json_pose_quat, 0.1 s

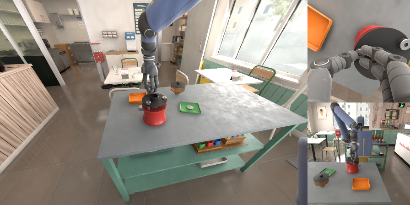R 725 -59 1029, 1 0 -100, -84 -55 -1, 5, tips 0 -14 176, 15 14 177, -15 12 178. Camera 142 -14 1337, 82 -10 -57, -12 -99 0
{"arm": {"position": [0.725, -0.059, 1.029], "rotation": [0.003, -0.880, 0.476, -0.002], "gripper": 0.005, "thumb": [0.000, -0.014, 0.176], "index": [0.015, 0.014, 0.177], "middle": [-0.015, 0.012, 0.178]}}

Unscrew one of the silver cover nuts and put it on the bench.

{"arm": {"position": [0.723, -0.058, 1.026], "rotation": [0.003, -0.962, 0.274, -0.001], "gripper": 0.000, "thumb": [0.000, -0.010, 0.175], "index": [0.015, 0.011, 0.176], "middle": [-0.015, 0.009, 0.177]}}
